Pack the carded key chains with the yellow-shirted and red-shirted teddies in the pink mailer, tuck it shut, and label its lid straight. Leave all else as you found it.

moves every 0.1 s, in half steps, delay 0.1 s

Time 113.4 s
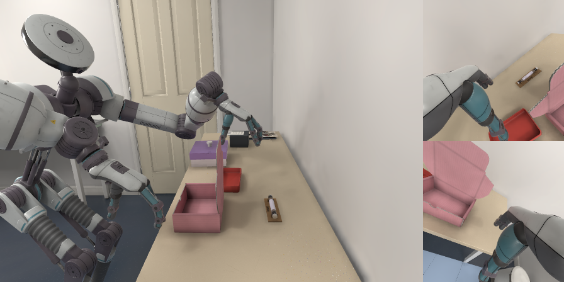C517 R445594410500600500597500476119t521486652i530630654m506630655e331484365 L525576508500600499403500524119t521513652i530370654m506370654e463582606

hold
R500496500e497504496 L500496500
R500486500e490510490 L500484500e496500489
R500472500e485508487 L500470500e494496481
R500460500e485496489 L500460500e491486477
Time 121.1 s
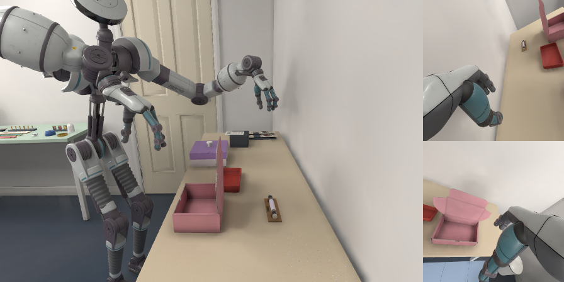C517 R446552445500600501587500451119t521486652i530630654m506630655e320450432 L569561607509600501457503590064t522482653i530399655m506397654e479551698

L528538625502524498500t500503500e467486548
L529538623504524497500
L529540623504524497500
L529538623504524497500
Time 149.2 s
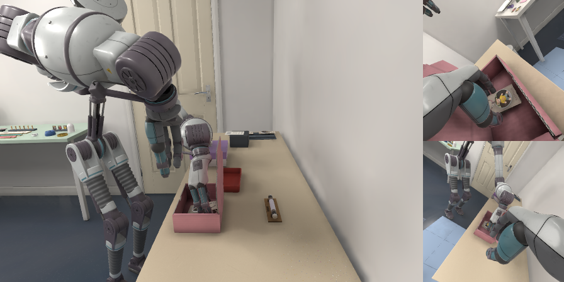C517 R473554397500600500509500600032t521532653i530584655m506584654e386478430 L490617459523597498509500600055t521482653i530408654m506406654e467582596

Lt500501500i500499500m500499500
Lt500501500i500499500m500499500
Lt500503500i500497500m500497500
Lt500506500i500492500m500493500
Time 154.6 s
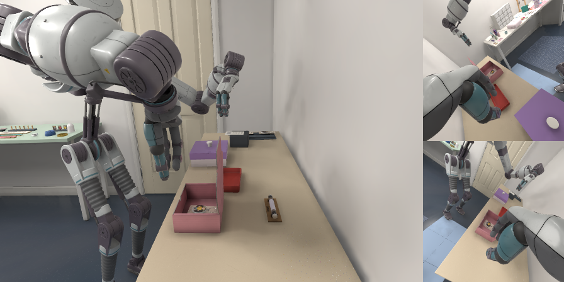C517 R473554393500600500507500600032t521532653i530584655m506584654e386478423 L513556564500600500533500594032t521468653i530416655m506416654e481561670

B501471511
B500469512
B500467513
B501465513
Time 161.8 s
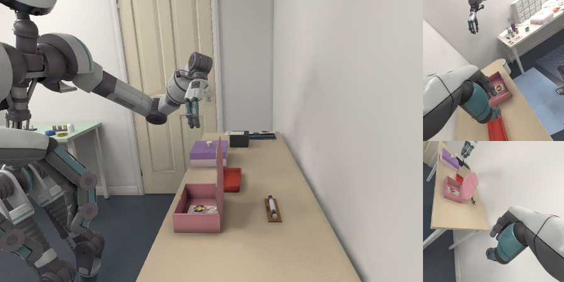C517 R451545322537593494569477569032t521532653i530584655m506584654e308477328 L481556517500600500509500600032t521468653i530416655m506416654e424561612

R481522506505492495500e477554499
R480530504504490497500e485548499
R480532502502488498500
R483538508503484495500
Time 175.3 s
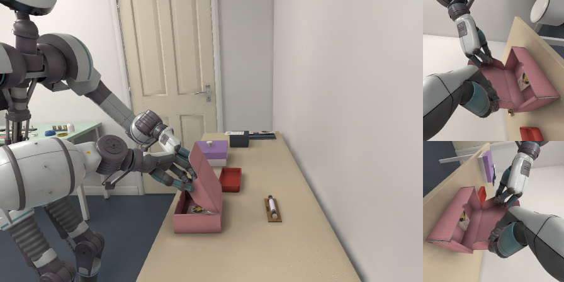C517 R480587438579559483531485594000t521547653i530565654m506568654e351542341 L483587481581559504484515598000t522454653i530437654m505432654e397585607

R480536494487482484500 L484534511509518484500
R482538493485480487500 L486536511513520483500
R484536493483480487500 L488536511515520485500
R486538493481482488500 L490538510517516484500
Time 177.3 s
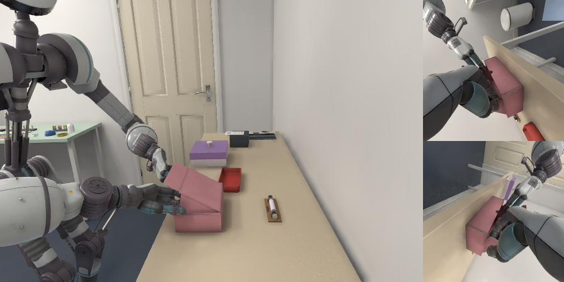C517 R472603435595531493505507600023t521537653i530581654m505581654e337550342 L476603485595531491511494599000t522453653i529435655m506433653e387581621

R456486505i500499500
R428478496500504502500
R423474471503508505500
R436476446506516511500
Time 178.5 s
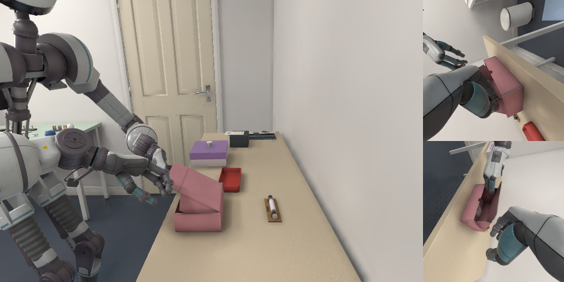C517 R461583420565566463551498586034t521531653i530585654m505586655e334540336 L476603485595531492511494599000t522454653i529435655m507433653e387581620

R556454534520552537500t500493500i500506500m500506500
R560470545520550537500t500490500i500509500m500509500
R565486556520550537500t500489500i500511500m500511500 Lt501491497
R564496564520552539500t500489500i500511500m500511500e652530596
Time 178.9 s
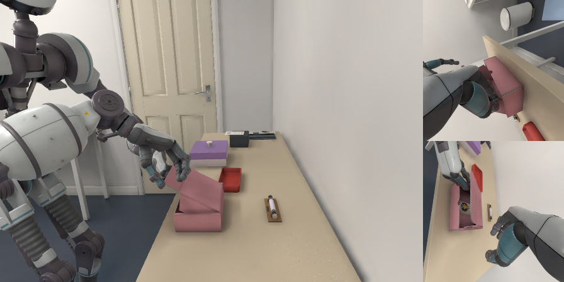C517 R470574426530585457578504563046t521525653i530591654m505591655e361548347 L476603485595531492511494599000t522454653i529435655m507433653e386581620

R565502570520552539500t500488500i500511500m500511500
R567504568520550537500t500488500i500511500m500511500
R567514566520550537500t500490500i500510500m500510500
R570524561519550535500
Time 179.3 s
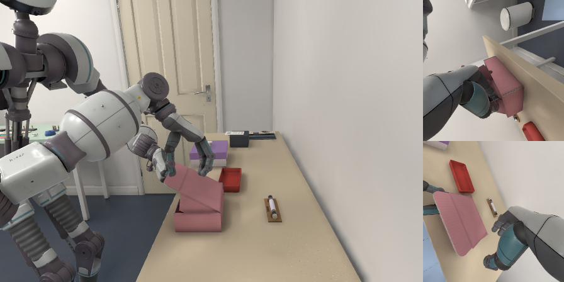C517 R481575439491594467592521534073t521511653i530605654m505605655e390554368 L476603485595531492511494599000t522454652i529435655m507433653e386581620

R573542559519548535500
R575556556519548535500
R576566552519548535500
R564562542516540527500
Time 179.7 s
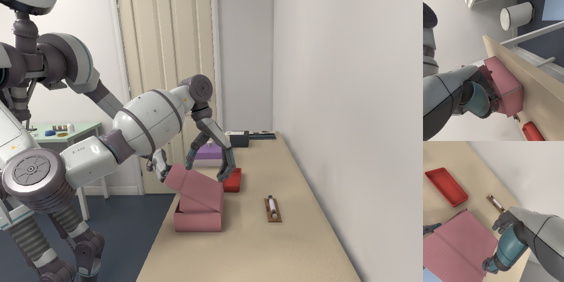C517 R494582452458590489590543506086t521505653i530611654m505611655e407557390 L476603485595531492511494599000t522454652i529435655m507433653e387581620

R535538523507522513500
R512512508
R502500498499500496500
hold
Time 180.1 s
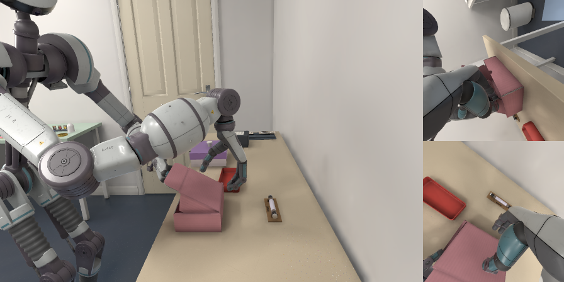C517 R502589459445583504583555493086t521505653i530611654m505611655e414557402 L476603485595531492511494599000t522454652i529435655m507433653e387581620

hold
hold
hold
R502502500
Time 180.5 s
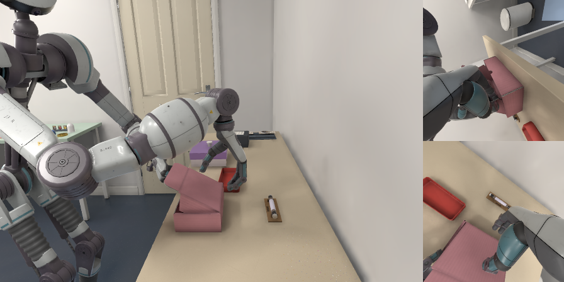C517 R502589459446584504584554493086t521505653i530611654m505611655e413557402 L476603485595531492511494599000t522454652i529435654m507433653e387581620

hold
hold
hold
R493518504500500498500
R485538505501500496500
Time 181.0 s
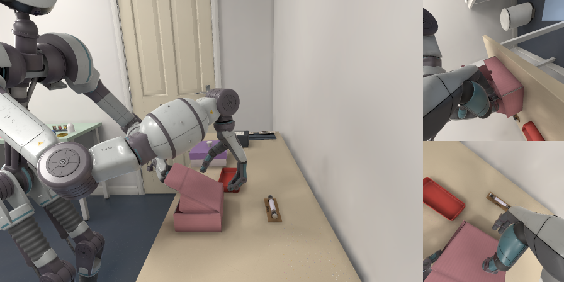C517 R502590459446584504584554493086t521505653i530611654m505611655e414557402 L476603485595531492511494599000t522454652i529435654m507433653e387581620

R481546506e477524488
R482538504500500498500
R484528503
R486528503 Lt500493499i500508497
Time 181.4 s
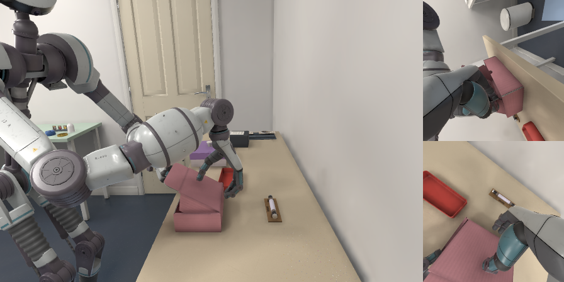C517 R498598460448585504585553493086t521505653i530611654m505611655e410561400 L476603485595531492511494599000t522454653i529436654m507433653e387581621

R492516502 Lt500498500i500503499
R496506501 Lt500501500i500499500
Lm500499500
Lt500501499i500499500m500498500
Rt500499501 Li500499500
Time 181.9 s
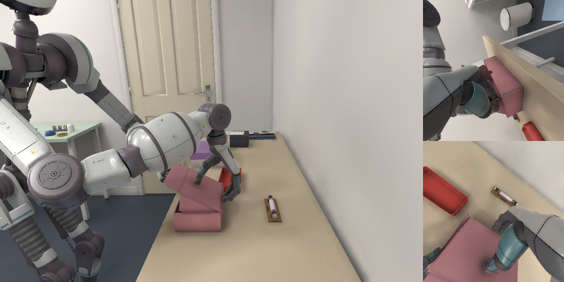C517 R497601460447585504585553493086t521505653i530611654m505611655e408563400 L476603485595531492511494599002t522456653i530434655m506433653e387581621

Lt500503500i500497500m500496500
Lt500507500i500491499m500493500
Rt501500500 Lt500508501i500488500m500491501
hold
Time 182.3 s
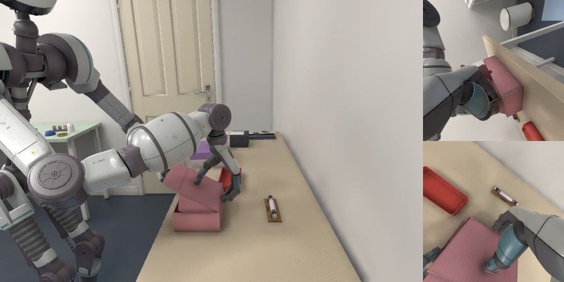C517 R497601460447585504585553493087t521504654i530611654m505611655e408563400 L476603485595531492511494599012t522460653i530429654m506427653e387581620

Lt500502501m499496501
hold
L496498501t500499500
L472490504m500499500
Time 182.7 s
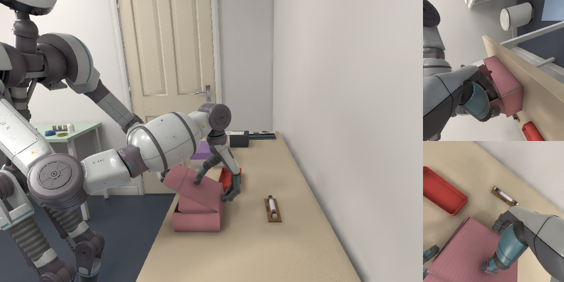C517 R497601460447585504585553493087t521504654i530611654m505611655e408563400 L476603485595531492511494599022t522464654i530421655m506422654e387581620

L444482505
L428476507
Rt500501499 L424474507496498501500
L422474508480492502500e427512515
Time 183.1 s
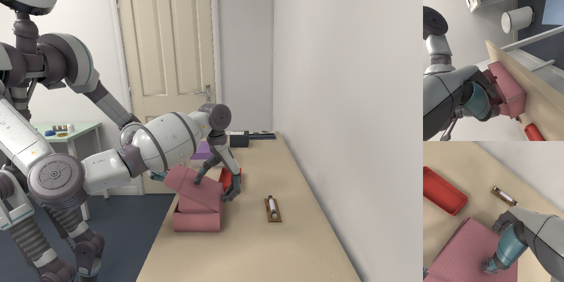C517 R497601460447585504585553493087t522504653i530611654m505611655e408563400 L465599486595531492511494599022t522463653i530421655m506421654e382581623

L422474508462486506500e400522508
L435472501448480506500e363542481
Rt500501501 L450472494444478507500t500499500i500501500m500501500
L468472482440476506500t500495500i500505500m500504500e332568416
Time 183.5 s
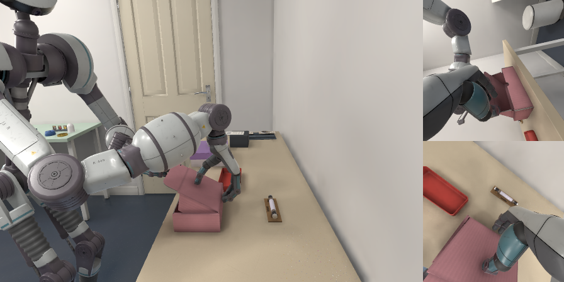C517 R497601460447585504585553493086t521505653i530611654m505611655e408564400 L451594487594533493500522598022t522463653i530421655m506421654e363585624

L482474471440474506500m500505500e359564398
L494474460438474507500t500495500i500506500m500505500e394558389
L503470453436474507500t500495500i500506500m500505500e426550387
L506470450436474509500t500495500i500506500m500505500e431546373
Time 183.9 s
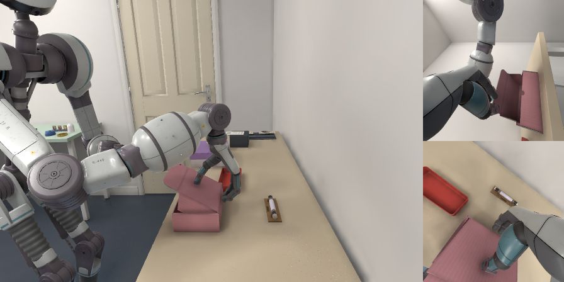C517 R497600460447585504585553493086t522505653i530611654m505611655e408563400 L447588481593536494482559578011t522458653i530427655m506426654e336597606

L508466447436476507500t500495500i500506500m500505500e428542358
L506468448438476507500t499495500i500506500m500505500e451534369
L506470448438476507500t499495500m500505500e511528404
L508466449438474508500t500499500i500502499m500501500e564526432
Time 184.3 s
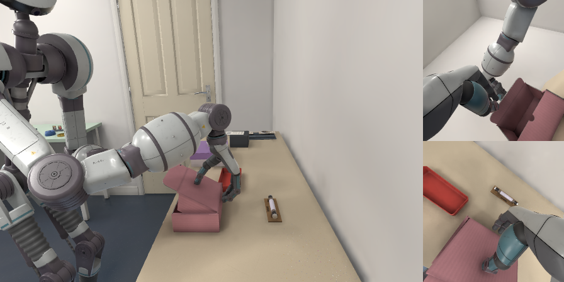C517 R496601460447585504585553493086t522505654i530611654m505611655e408564400 L448582471592539494467585541000t521452654i530434655m506432654e323606579

L509470453438476508500t501495498i500504498m500502499e583524438
Rt500500499 L505480466456484507500t501490497i500507498m500503499e560516455
L501492484482492502500t501489497i500508498m500504499e526508478
Rt500501500 Lt500497499i500503499m500501500
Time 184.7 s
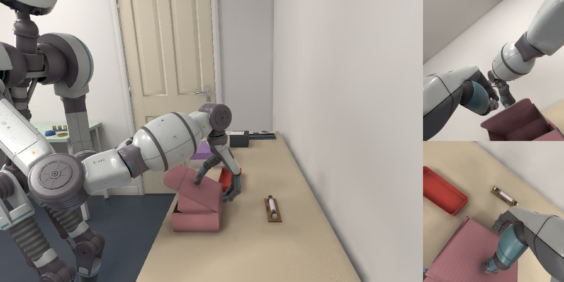C517 R497601460447585504585553493087t521504653i530611654m505611655e408563400 L450577462591541492459591503000t521449653i530435655m506436654e336610567

hold
R500500500 L500500502i500502499
hold
hold
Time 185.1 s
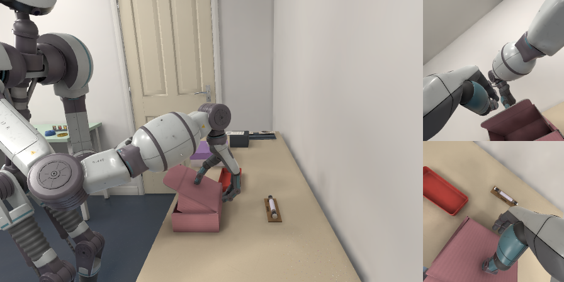C517 R497601460447585504585553493087t521504653i530611654m505611655e408563400 L450576462591540493460592503000t521450653i530435655m506436654e337611566

L502502500
hold
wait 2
L511518502e529500521
L521532504500502498500
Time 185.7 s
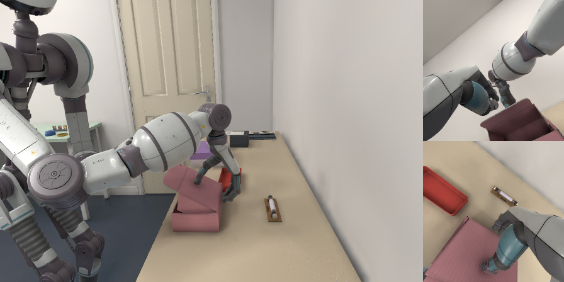C517 R497601460447585504585553493087t521504653i530611654m505611655e408563400 L450577462591540493460592503000t521450653i530435655m506436654e337611566

L527532505
Rt500501500 L523520501
L518512498500500500500
L514508497
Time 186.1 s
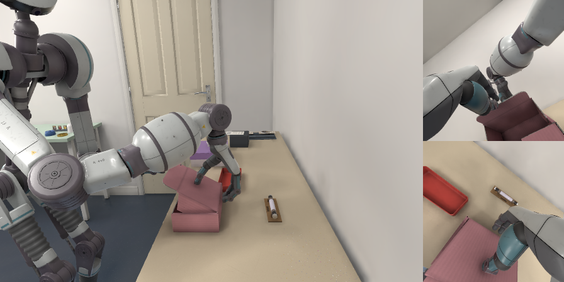C517 R497601460447585504585553493087t521504653i530611654m505611655e408563400 L455582463592539492461592503000t521450653i530435655m506436654e343610570

L512504498
L512502498
L512504498
Rt500501500 L510508500t501495499i499506499
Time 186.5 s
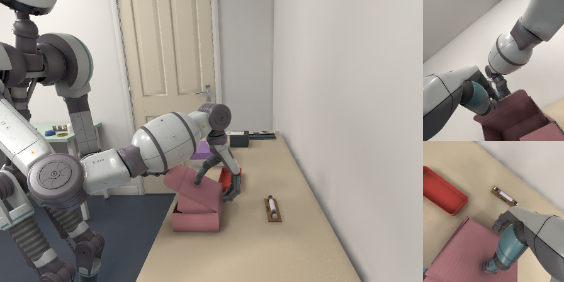C517 R497601460447585504585553493086t521505653i530611654m505611655e408563400 L457583463592539492461592503000t521450653i530435655m506436654e345611569

L508514500500500498500m500501500
R500502500500500500500 L506516501499500496500
R504500499502500508500 L504520499498500492500i500506498
R508496500502500518500t500499500m501499500 L502524500500500490500t502494498
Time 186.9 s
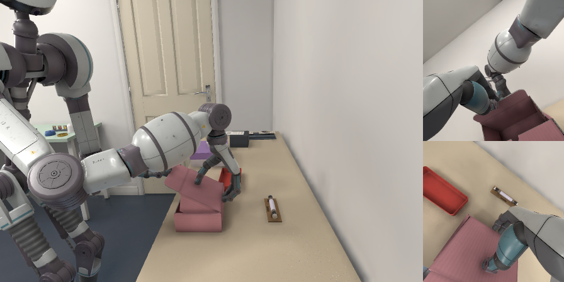C517 R497601460447585504585553493085t522506653i530612654m505612655e408563400 L458585462592538492462592503000t520450653i530436655m506436654e346611570

R512496500501500524500e539464521 L502528500500500490500
R511498502501500526500t500499500i499497501e542454514 L504528501500500492500
R506498499m500497500e527466505 L506520501
R500500500502500508500m500496500 L506512501500500498500
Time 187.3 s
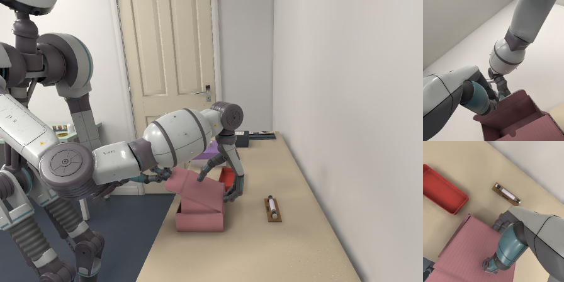C517 R498599460436577505576564494088t521506653i530614654m506614654e415557403 L457589462595531492469595503000t520450653i530437655m506437654e348610572

Ri500495500m500495500
Ri500494500m501494500
L508506500
Ri500493501m501493500 L510518500
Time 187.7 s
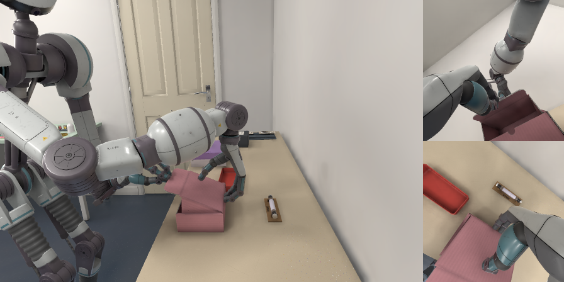C517 R499599460434575505575566494089t521505653i530614654m506614654e416555403 L457590462595530492470595502000t520450653i530437655m506437654e348610573

Rm500493500 L512530500
R494502501500500502500i499492501m500492500 L516536499501500504500
R492504502500500500500i499491500m500490500 L522536500501500506500
R490506502500500498500i499489500m500489500 L526534499502500508500
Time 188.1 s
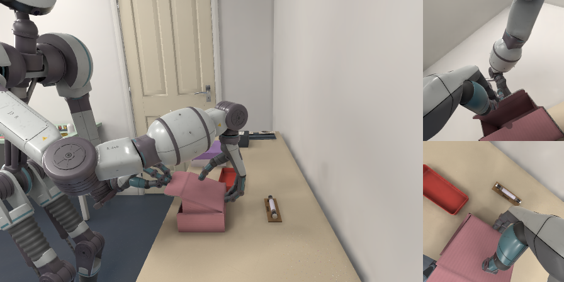C517 R499599460435576505575565494090t521505653i530615654m506616654e416555403 L457594462595531491469595502000t520450653i530438655m506437653e348610573

R488506502499500496500m500488500 L529530500502498508500
R490504502499500494500i500490501m500490500 L526522499502498512500
R490502500501500494500 L522516500500500512500
Ri500495501 L514508499500500508500i500499499
